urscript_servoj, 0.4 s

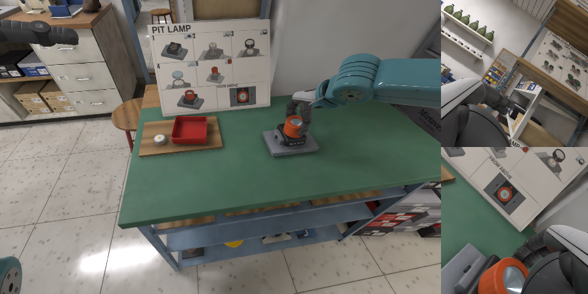R joints 126 69 -121 113 60 -56 61, 562 -353 81, 0 -1 -100, 99 -11 0, 52, tips 15 13 124, 21 80 125, 4 80 125. L joints 56 17 -8 142 30 -76 90, 514 103 402, 43 -90 -7, -86 -40 -31, 96, tips 15 12 123, 21 -106 124, 4 -106 125. Torso joints 182. Base. Camera 201 -21 453, 65 -18 -73, -27 -96 0
servoj([2.2055, 1.2084, -2.1082, 1.9768, 1.0510, -0.9814, 1.0670]) # right
rq_move(117) # right
set_thumb([0.015, 0.013, 0.124]) # right
set_index([0.021, 0.080, 0.125]) # right
set_middle([0.004, 0.080, 0.125]) # right
servoj([0.9806, 0.2914, -0.1404, 2.4774, 0.5277, -1.3197, 1.5752]) # left
rq_move(0) # left
set_thumb([0.015, 0.012, 0.123]) # left
set_index([0.021, -0.106, 0.124]) # left
set_middle([0.004, -0.106, 0.125]) # left
set_torso([0.182])
set_base([0.000, 0.000, 0.0000])

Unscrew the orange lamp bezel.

servoj([2.1794, 1.2516, -2.0940, 1.7684, 1.6803, -0.7342, -0.0663]) # right
rq_move(157) # right
set_thumb([0.017, 0.045, 0.117]) # right
set_index([0.021, 0.058, 0.121]) # right
set_middle([0.004, 0.068, 0.122]) # right
servoj([0.9697, 0.2913, -0.1417, 2.4775, 0.5239, -1.3122, 1.5722]) # left
set_torso([0.184])
set_base([0.000, 0.000, -0.0002])
